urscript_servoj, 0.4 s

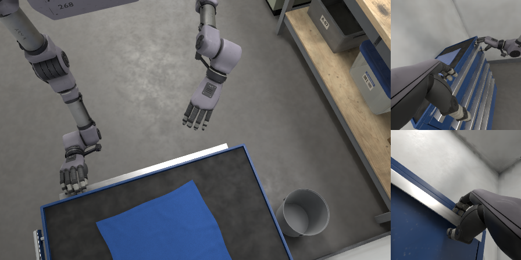R joints -6 -5 41 -3 79 -4, 398 -216 97, 97 1 -22, 22 0 97, 39, tips 15 21 124, 23 75 125, 5 75 125, -13 73 121, -33 73 109. L joints -35 23 137 49 -58 -32, 281 203 206, 8 -23 -97, -71 68 -21, 88, tips 15 5 125, 25 -98 126, 5 -98 125, -15 -99 122, -38 -96 106. Torso joints 654. Base. Camera 755 48 1188, -38 13 -91, 30 95 1
servoj([-0.1093, -0.0873, 0.7110, -0.0535, 1.3869, -0.0615]) # right
rq_move(152) # right
set_thumb([0.015, 0.021, 0.124]) # right
set_index([0.023, 0.075, 0.125]) # right
set_middle([0.005, 0.075, 0.125]) # right
set_ring([-0.013, 0.073, 0.121]) # right
set_little([-0.033, 0.073, 0.109]) # right
servoj([-0.6137, 0.4031, 2.3924, 0.8477, -1.0162, -0.5543]) # left
rq_move(22) # left
set_thumb([0.015, 0.005, 0.125]) # left
set_index([0.025, -0.098, 0.126]) # left
set_middle([0.005, -0.098, 0.125]) # left
set_ring([-0.015, -0.099, 0.122]) # left
set_little([-0.038, -0.096, 0.106]) # left
set_torso([0.654])
set_base([0.000, 0.000, 0.0000])

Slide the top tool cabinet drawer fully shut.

servoj([-0.2510, -0.0908, 0.8335, -0.0660, 1.4053, -0.0565]) # right
rq_move(112) # right
set_thumb([0.015, 0.012, 0.124]) # right
set_index([0.024, 0.081, 0.126]) # right
set_middle([0.005, 0.081, 0.126]) # right
set_ring([-0.014, 0.082, 0.121]) # right
set_little([-0.035, 0.082, 0.109]) # right
servoj([-0.6150, 0.4031, 2.3929, 0.8475, -1.0158, -0.5545]) # left
set_thumb([0.015, 0.004, 0.125]) # left
set_middle([0.005, -0.099, 0.125]) # left
set_ring([-0.016, -0.099, 0.122]) # left
